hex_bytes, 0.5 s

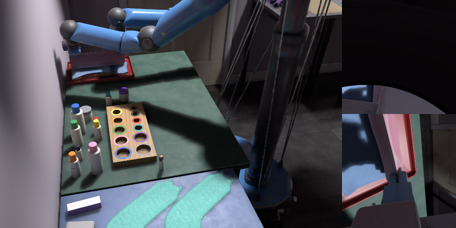R -239 666 1384, -12 87 49, -21 -50 84, 2. L -421 666 1337, -16 76 63, -18 -65 74, 2. Base. Camera 1565, 0 60 80, 100 -1 0

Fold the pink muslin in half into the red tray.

80368884C800800800FC980567E80F800800800FFF800800800
